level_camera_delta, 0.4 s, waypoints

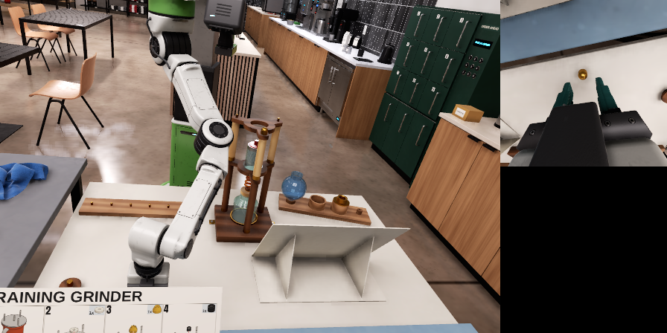R -155 754 603, 0 100 1, -99 0 -13, 46. Base. Camera 818, 7 47 88, 99 -15 0

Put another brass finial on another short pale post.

R503551496499500501500 B500500500
